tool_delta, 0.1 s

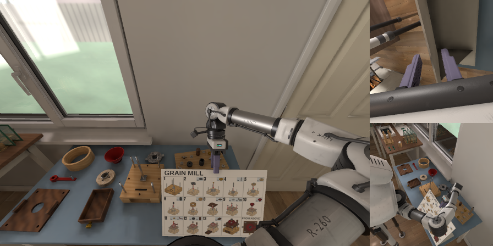R 119 448 305, 0 86 -50, 0 50 86, 36. Base. Camera 720, 0 60 80, 100 0 0

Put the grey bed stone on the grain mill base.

R500501517500500500500 B500500500
